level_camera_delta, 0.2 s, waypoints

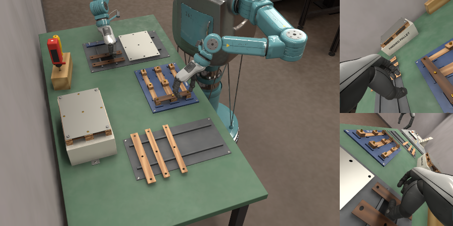R -275 968 1382, 1 100 0, 33 0 -94, 25, tips 16 19 107, 16 74 108, 6 44 74. L 59 892 1021, 0 100 0, 85 0 52, 39, tips 16 -20 124, 21 -73 125, 4 -74 125. Base. Camera 1016, 0 70 71, 100 0 0

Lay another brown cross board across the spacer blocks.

R468512531500500501501t500500500i500500500m500500499 L500500500500500500501t500500500i500500500m500500500 B500500500
